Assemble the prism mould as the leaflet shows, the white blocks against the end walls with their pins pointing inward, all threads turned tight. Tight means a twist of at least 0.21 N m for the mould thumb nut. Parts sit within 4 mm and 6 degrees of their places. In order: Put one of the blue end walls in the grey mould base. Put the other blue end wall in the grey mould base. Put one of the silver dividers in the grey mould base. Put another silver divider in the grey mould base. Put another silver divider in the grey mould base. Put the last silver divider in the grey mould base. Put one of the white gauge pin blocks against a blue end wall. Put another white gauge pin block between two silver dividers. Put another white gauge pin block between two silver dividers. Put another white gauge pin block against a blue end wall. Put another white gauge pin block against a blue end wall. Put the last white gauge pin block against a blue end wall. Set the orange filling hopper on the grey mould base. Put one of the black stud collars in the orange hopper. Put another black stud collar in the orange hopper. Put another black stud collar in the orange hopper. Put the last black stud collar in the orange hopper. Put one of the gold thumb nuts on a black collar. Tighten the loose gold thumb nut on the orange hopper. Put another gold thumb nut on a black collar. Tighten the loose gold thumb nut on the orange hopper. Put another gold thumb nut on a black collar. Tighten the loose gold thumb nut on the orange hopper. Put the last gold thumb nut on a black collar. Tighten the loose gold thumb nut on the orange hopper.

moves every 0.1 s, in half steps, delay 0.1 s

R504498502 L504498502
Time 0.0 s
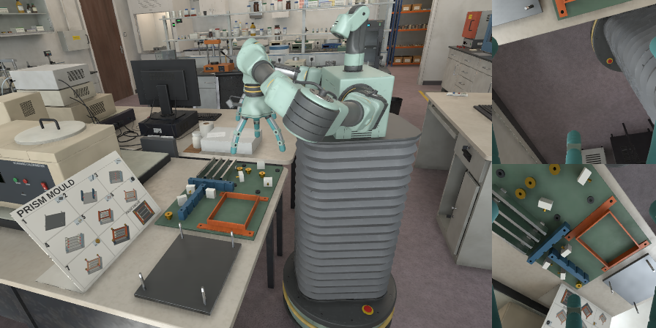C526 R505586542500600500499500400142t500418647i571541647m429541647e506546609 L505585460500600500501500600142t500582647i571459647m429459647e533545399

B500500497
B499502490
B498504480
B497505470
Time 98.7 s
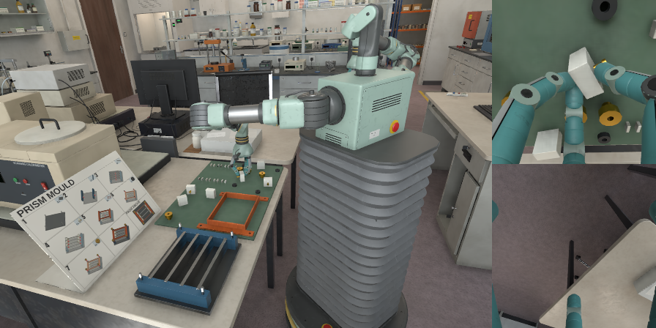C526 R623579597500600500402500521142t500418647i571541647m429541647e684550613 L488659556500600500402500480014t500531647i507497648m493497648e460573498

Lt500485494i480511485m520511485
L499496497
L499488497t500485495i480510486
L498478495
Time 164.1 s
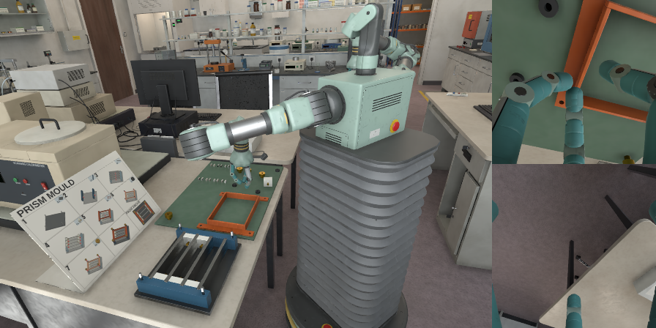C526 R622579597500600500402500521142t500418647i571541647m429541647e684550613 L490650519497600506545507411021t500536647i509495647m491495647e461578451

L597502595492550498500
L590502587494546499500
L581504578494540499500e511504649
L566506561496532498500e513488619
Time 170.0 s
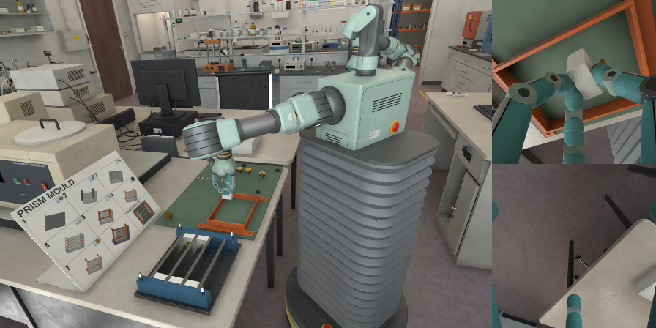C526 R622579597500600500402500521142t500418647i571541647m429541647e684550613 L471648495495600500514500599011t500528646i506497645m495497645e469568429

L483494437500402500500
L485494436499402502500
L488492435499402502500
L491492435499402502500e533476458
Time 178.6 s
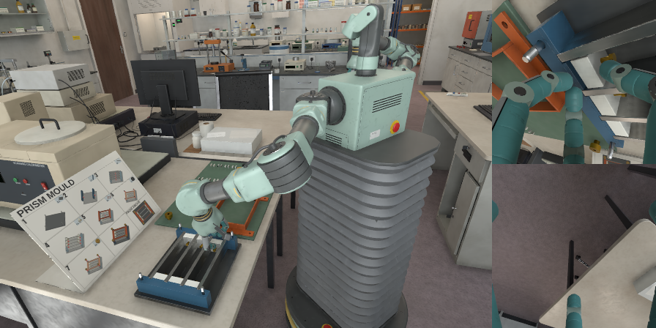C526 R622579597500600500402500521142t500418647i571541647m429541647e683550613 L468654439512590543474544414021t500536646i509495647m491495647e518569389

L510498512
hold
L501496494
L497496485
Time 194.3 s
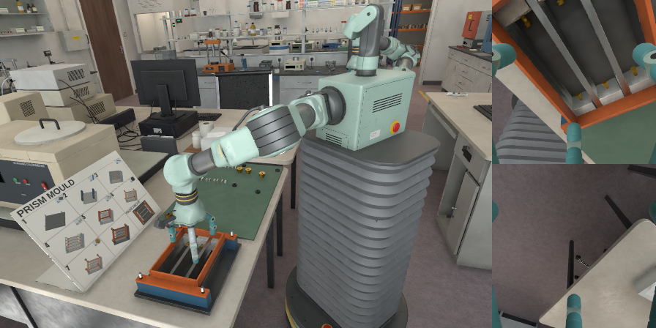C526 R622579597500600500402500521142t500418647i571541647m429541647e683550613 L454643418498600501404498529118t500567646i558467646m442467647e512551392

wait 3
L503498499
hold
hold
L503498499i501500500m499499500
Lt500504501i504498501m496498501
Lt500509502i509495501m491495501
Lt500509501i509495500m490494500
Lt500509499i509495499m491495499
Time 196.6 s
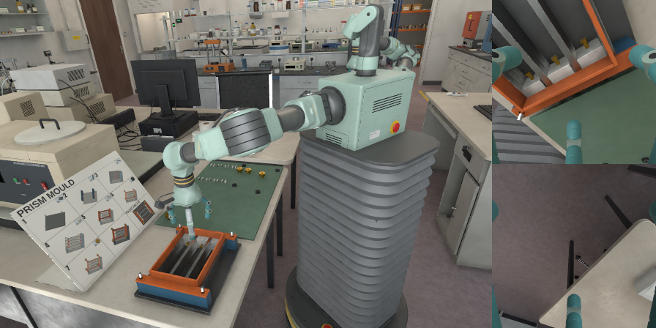C526 R622579597500600500402500521142t500418647i571541647m429541647e683550613 L448643444499600501405499530105t500564647i552470647m449471647e498553400

L507514661500504500500t500493500i490506500m510506500e407542580
L537514656t500492500i490506500m510506498e421536579
L566514647500502500500t500491500i490506495m510506494e431536573
L593514633500502500500t500491500i490506491m511506490
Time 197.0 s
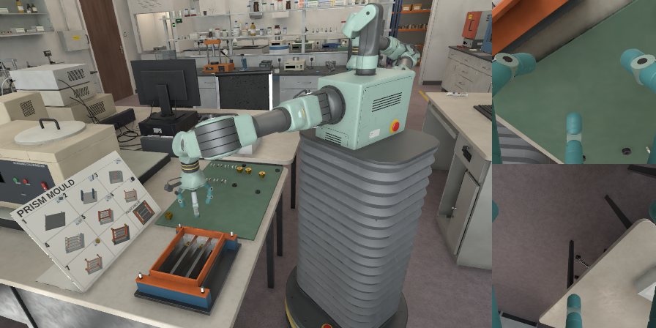C526 R622579597500600500402500521142t500418647i571541647m429541647e684550613 L449646473499600500405499532082t500555647i541477647m461478646e481560413

L612508623500502500500t500492500i489506487m511506488
L621510614t500489495i490506490m510505491
L626510610501502498500t500488491i490505494m508505495
L624510609t500488489i497502498m502501499
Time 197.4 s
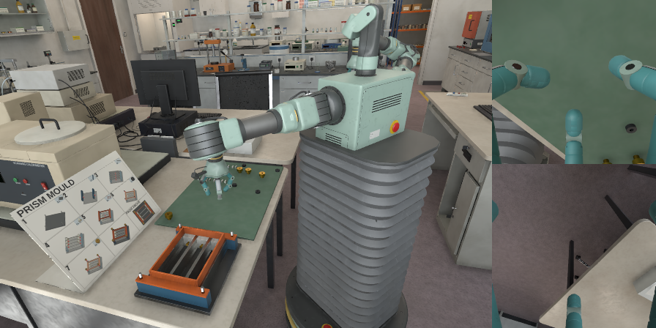C526 R622579597500600500402500521142t500418647i571541647m429541647e684550613 L468649495499600500406499533053t500543645i527485634m474485633e471567426

L623512606501502498500t500488490i496502499m503502500
L619514601t500490494e454556647
L612516593t500493497
L598520584500502500500t500502503i498501499m503501499
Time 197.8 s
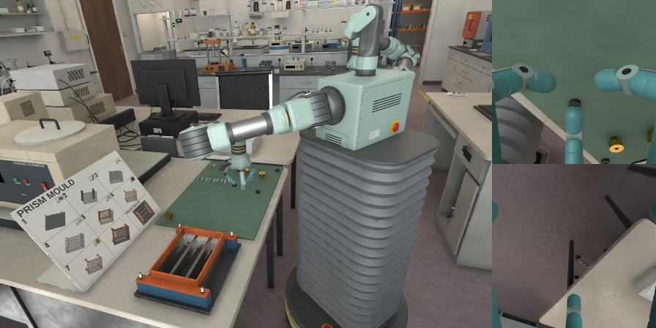C526 R622579597500600500402500521142t500418647i571541647m429541647e684550613 L489652513500600500406500534037t500528633i523487633m478487633e462576447

L578524567t500503502i493504497m507504497
L555528546t500501499i499500500m500500499
L532522525t500494497i500500501m499500500
Lt500495498i503498502m497498502
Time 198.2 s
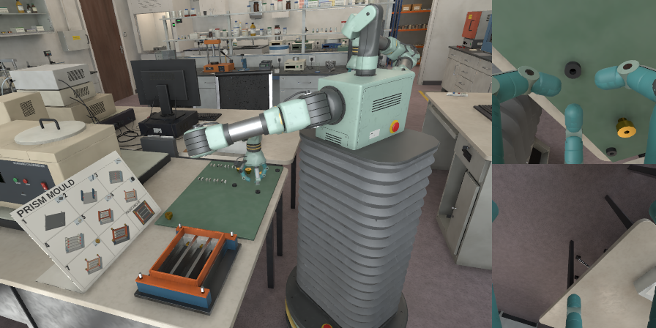C526 R623579598500600500402500521142t500418647i571541647m429541647e684550613 L502656525500600500406500535033t500529634i519489631m481489631e459585469

L504504500i502499501m498499501
hold
hold
hold
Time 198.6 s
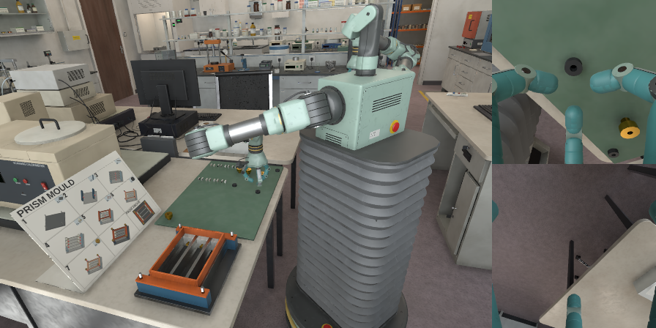C526 R623579597500600500402500521142t500418647i571541647m429541647e684550613 L503657526500600500406500535033t500525633i521487633m478488633e459587472

hold
L501516498
L502536496
L502554496
L502558496
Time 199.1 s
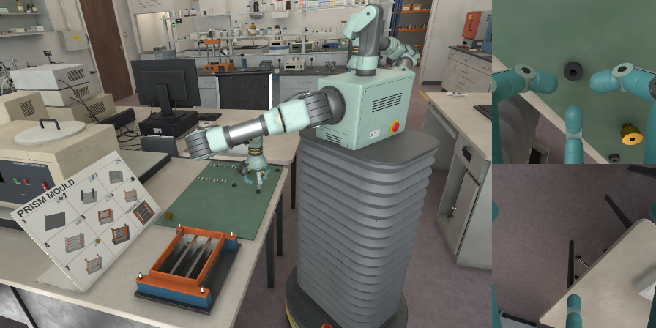C526 R623579597500600500402500521142t500418647i571541647m429541647e684550613 L503661526500600500406500535034t500525633i521487633m478488633e460588472

L501548498500500500500
L501534498
L501518498
hold
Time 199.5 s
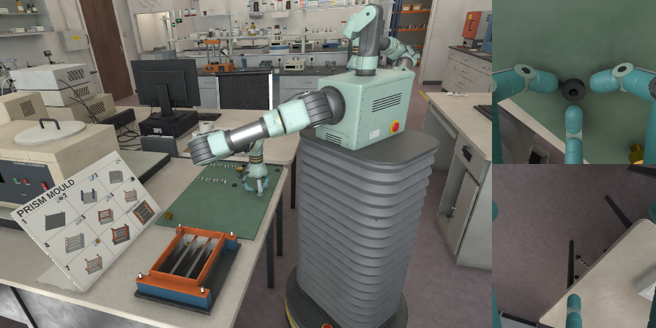C526 R623579597500600500402500521142t500418647i571541647m429541647e684550613 L503670526500600500406500535034t500525633i521487633m478488633e461593472

hold
hold
Lt500492500i493504500m507504500
Lt500488500i490506500m510506500
Lt500489500i490506500m510506500
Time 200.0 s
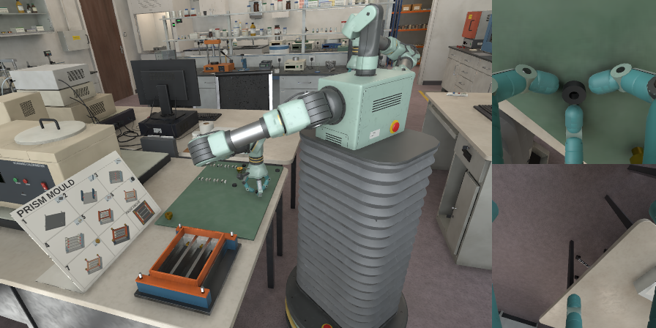C526 R623579597500600500402500521142t500418647i571541647m429541647e684550613 L503670525500600500406500535027t500521633i519489633m481489633e461594472

Lt500500499i498502498m502501498
L501500498t500500498i497502497m503502497
hold
L500494500t500497499i495502498m505502498
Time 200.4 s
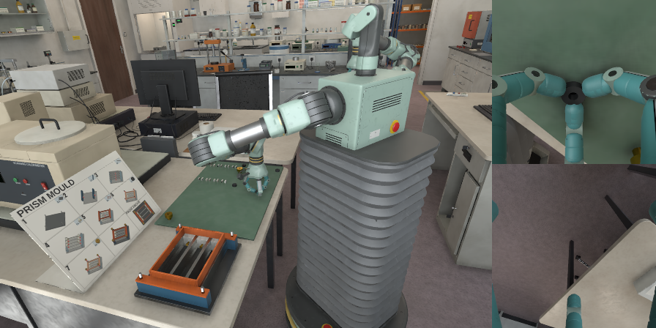C526 R623579597500600500402500521142t500418647i571541647m429541647e684550613 L503670525500600500406500535018t500517632i515492632m485492632e461594472

L501484498
L489474490
L470468476i496502498m504502498
L442466455
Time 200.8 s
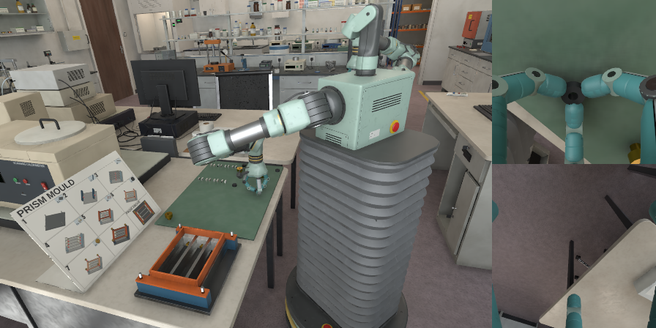C526 R623579597500600500402500521142t500418647i571541647m429541647e684550613 L502668525500600500406500535017t500516632i515492632m485492632e461593471

L416466432
L396466417
L383468408
L379470407
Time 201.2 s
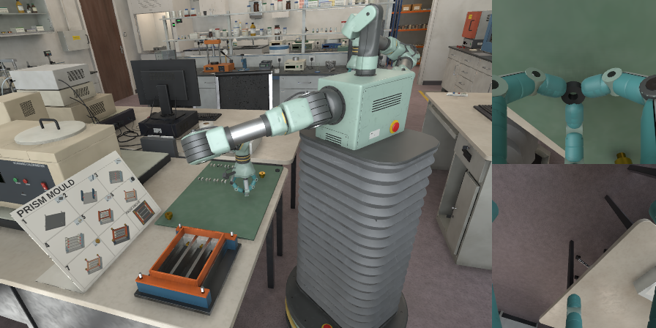C526 R623579597500600500402500521142t500418647i571541647m429541647e684550613 L487662513500600500406500535017t500516632i515492632m485492632e461583455

L378472404
L388472398
L406470386
L439468374e558444400
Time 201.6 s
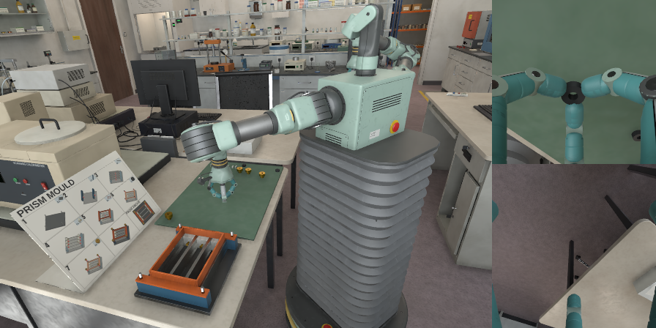C526 R622579597500600500402500521142t500418647i571541647m429541647e684550613 L467658496501600500406501535017t500516632i515492632m485492632e467572434

L481466362e573442393
L523466359
L553466361
L567472366
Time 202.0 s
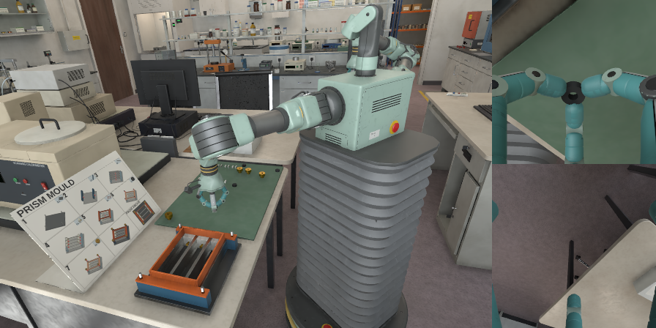C526 R622579597500600500402500521142t500418647i571541647m429541647e684550613 L463652472500600500406500535017t500516632i515492632m485492632e479561415

L569476374e605438422
L566482385e604446432
L559490398
L547500416
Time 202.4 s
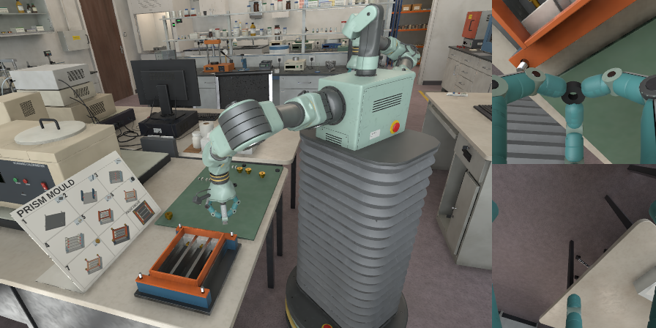C526 R622579597500600500402500521142t500418647i571541647m429541647e684550613 L475649450500600500406500535017t500516632i515492632m485492632e498550400

L533508440
L520512465
hold
hold
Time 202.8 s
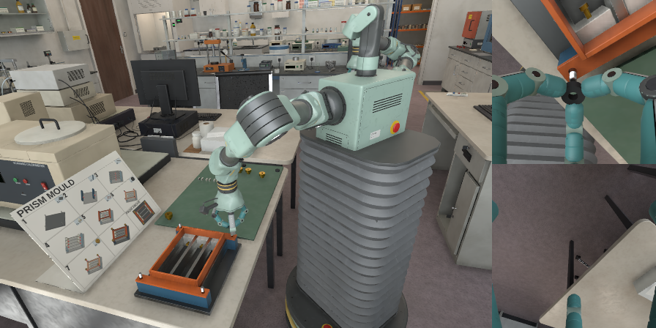C526 R623579597500600500402500521142t500418647i571541647m429541647e683550613 L481650441500600500406500535017t500516632i515492632m485492632e508545396

hold
hold
L500508496502500501500
L497516496
L497520496
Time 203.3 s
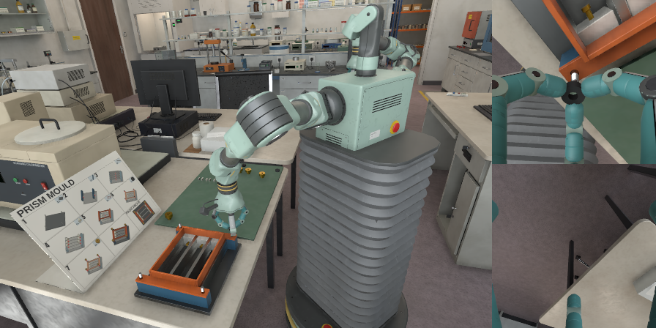C526 R622579597500600500402500521142t500418647i571541647m429541647e683550613 L481651440500600500406500535017t500516632i515492632m485492632e508545395

L498516499
L501510498
hold
Lt500499499i497502498m502501499
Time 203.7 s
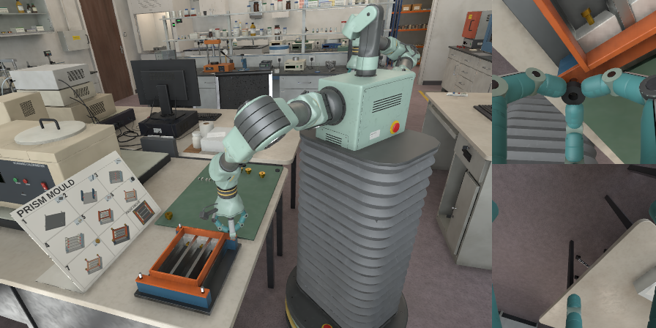C526 R622579597500600500402500521142t500418647i571541647m429541647e683550613 L480654440500600500406500535017t500516632i515492632m485492632e507547396

hold
hold
hold
L501506498
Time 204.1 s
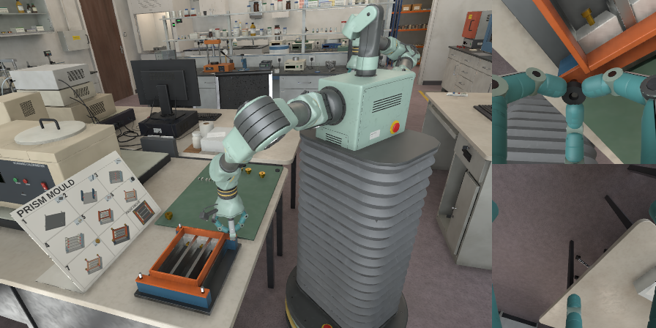C526 R622579597500600500402500521142t500418647i571541647m429541647e683550613 L480654440500600500406500535017t500517632i514492632m485492632e507548396

L501512498501500503500
L501516498
L501514498
hold
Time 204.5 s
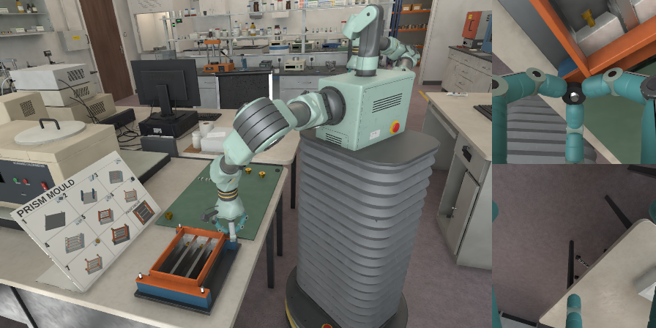C526 R622579597500600500402500521142t500418647i571541647m429541647e683550613 L480656440499600501406499535017t500517632i514492632m485492632e506549396

L501504498
Li498501499
hold
hold
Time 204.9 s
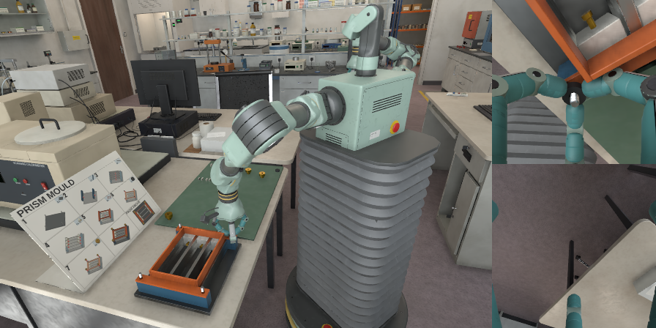C526 R622579597500600500402500521142t500418647i571541647m429541647e683550613 L480657440499600501406499535017t500517632i514492632m485492632e506550396

Lt500499500i499501500m502500500
L501500498t500501500i499500500m501500500
Lt500502500i501499500m499499500
L501496498t500503500i503498500m497498500
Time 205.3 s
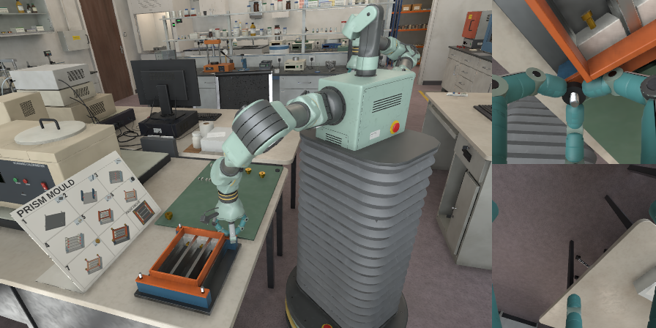C526 R622579597500600500402500521142t500418647i571541647m429541647e683550613 L480657440499600501406499535018t500517632i514492632m485492632e506550396

L503478499t500504500i504498500m496498500
L502458505t500505500i506496500m494496500
L498448539500498500500t500505500m496497500
L492454577500496500500e463510519
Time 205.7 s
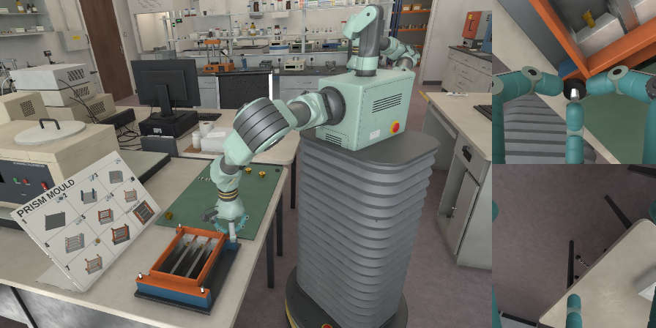C526 R622579597500600500402500521142t500418647i571541647m429541647e683550613 L480655440499600501406499535026t500522632i518490632m481490632e507548396

L486474619498494499500i502499501e420542538
L481492641500494500500e391562563
L482504653500492500500
L482508653500492500500
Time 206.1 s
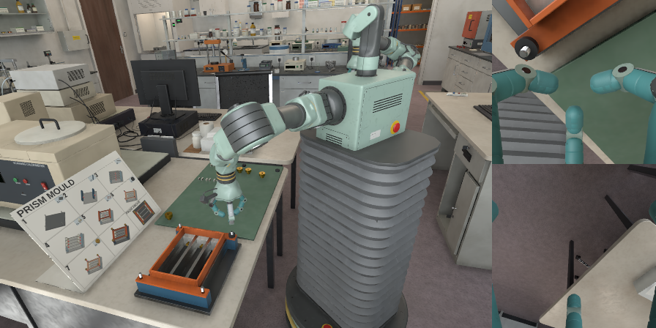C526 R623579597500600500402500521142t500418647i571541647m429541647e683550613 L478649458499600500405499532033t500525632i521488633m478488632e496552401

L487508653500492500500
L491510653500492500500
L496510653500492500500
L500510653501492498500
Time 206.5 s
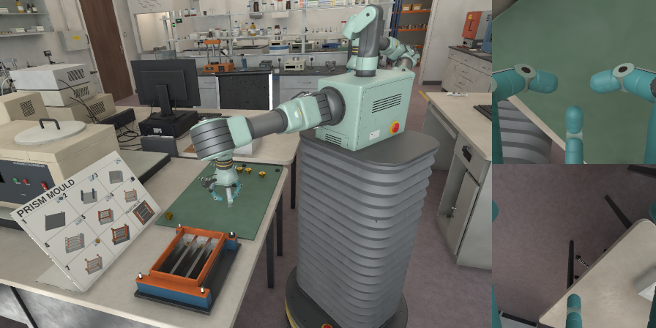C526 R622579597500600500402500521142t500418647i571541647m429541647e683550613 L474651485499600500404499528034t500525632i522488633m478488632e475564420

L505510653501494498500e431554651
L507510652500494500500
L510510647500494500500
L512510639502492501500
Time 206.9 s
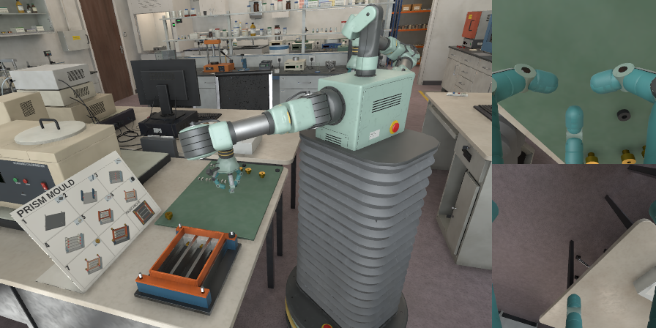C526 R622579597500600500402500521142t500418647i571541647m429541647e684550613 L474653512500600499403500524034t500525632i522488633m478488632e462575446

L511510623502492501500
L510510607502494501500
L506510580
L505510556500498500500
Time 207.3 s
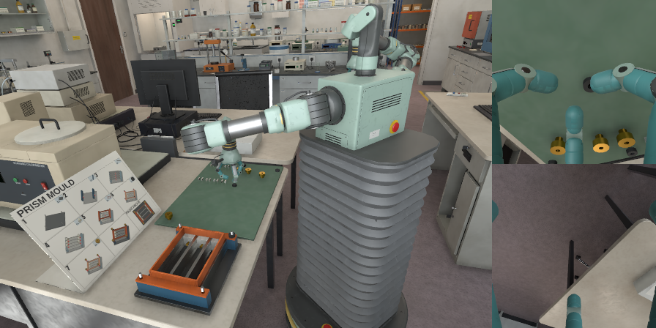C526 R622579597500600500402500521142t500418647i571541647m429541647e684550613 L476656535500600499402500519034t500525632i522488633m478488632e458581469

L503506529
L502502510
hold
hold
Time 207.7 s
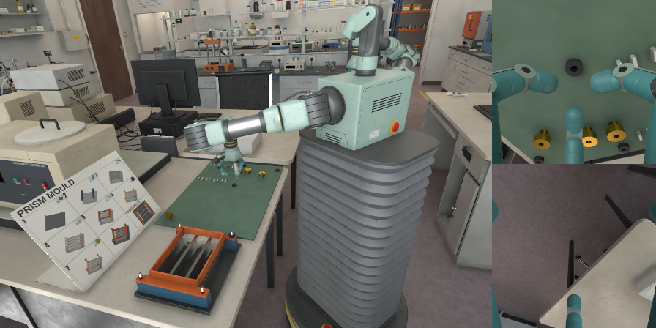C526 R623579597500600500402500521142t500418647i571541647m429541647e684550613 L477657542500600499402500518034t500525632i522488633m478488632e458583476

hold
hold
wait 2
L502516496502500501500
L502536496
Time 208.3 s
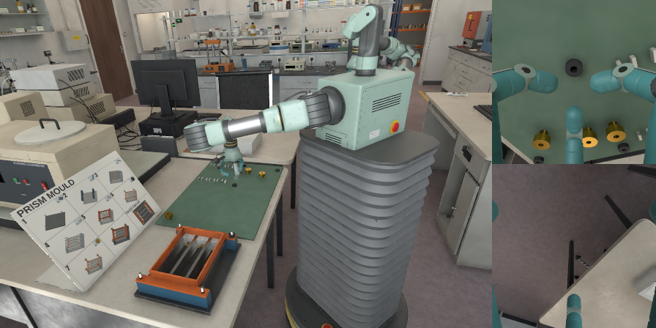C526 R623579597500600500402500521142t500418647i571541647m429541647e684550613 L476657542500600499402500518034t500525632i522488633m478488632e458583476

L502554496
L503558499
L503548499
L500534500
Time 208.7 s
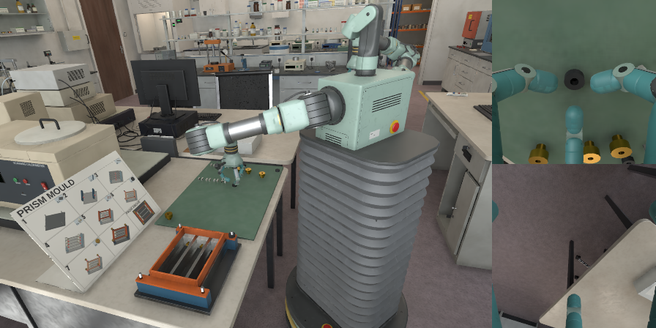C526 R623579597500600500402500521142t500418647i571541647m429541647e684550613 L477665542500600500402500518034t500525632i522488633m478488632e459587476

L501518498
hold
hold
hold
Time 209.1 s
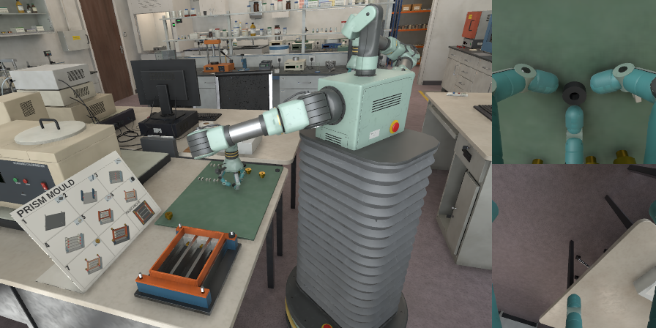C526 R623579597500600500402500521142t500418647i571541647m429541647e684550613 L477670542500600500402500518033t500525632i521488632m478488632e460589477

hold
Lt500491500i493504500m507503500
Lt500487500i490505500m510505500
Li490505500m510505500
Lt500500499i498501499m502501499
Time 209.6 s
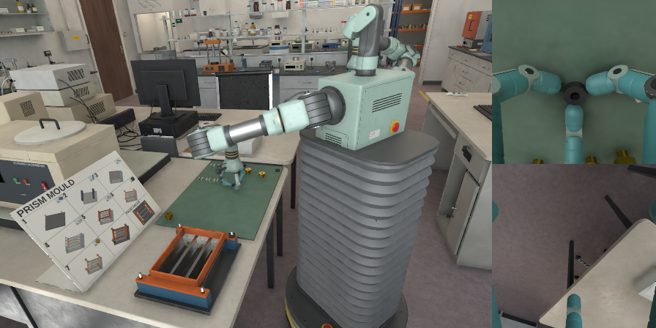C526 R623579597500600500402500521142t500418647i571541647m429541647e684550613 L477670542500600500402500518022t500518632i517490632m483490632e460589477

Lt500501498i497502497m503502497
hold
L501494498t500497499i495502498m504502498
L499484497i496502499
